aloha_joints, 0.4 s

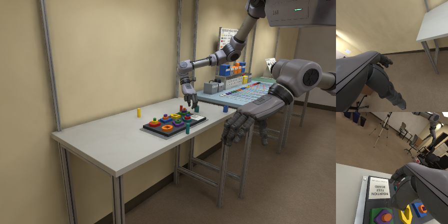R joints -2 35 77 74 -88 -105, 308 -413 943, -3 4 -100, -4 100 4, 45, tips 14 17 124, 23 77 125, 5 77 125, -11 40 66, -27 38 59. L joints -3 20 105 22 -58 -7, 493 357 1074, 12 3 -99, -98 19 -11, 96, tips 15 12 123, 26 -105 124, 5 -106 125, -16 -106 122, -40 -102 103. Torso joints 726. Base. Camera 885 846 1340, -30 -90 -31, -95 31 2
[-0.044, 0.351, 1.834, 0.389, -1.014, -0.116, 1.00, 0.015, 0.012, 0.123, 0.026, -0.105, 0.124, 0.005, -0.106, 0.125, -0.016, -0.106, 0.122, -0.040, -0.102, 0.103, -0.039, 0.607, 1.339, 1.293, -1.530, -1.830, 0.47, 0.014, 0.017, 0.124, 0.023, 0.077, 0.125, 0.005, 0.077, 0.125, -0.011, 0.040, 0.066, -0.027, 0.038, 0.059, 0.726, 0.000, 0.000, 0.000]

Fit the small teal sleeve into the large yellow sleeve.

[-0.044, 0.349, 1.834, 0.385, -1.014, -0.116, 1.00, 0.015, 0.012, 0.123, 0.026, -0.105, 0.124, 0.005, -0.106, 0.125, -0.016, -0.106, 0.122, -0.040, -0.102, 0.103, -0.378, 0.877, 1.404, 1.704, -1.023, -1.637, 0.47, 0.015, 0.016, 0.124, 0.023, 0.077, 0.125, 0.005, 0.078, 0.125, -0.011, 0.040, 0.066, -0.027, 0.038, 0.059, 0.726, 0.000, 0.000, 0.000]
